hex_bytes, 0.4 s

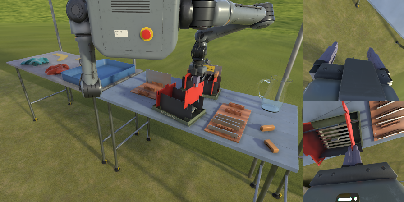R 273 466 1067, 0 100 0, 74 0 -68, 3. L -414 550 1188, 0 100 0, 98 0 -17, 94. Base. Camera 1592, 0 48 88, 100 0 0

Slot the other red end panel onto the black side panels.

7FB7F9973800800800FF4800800800800800800000800800800
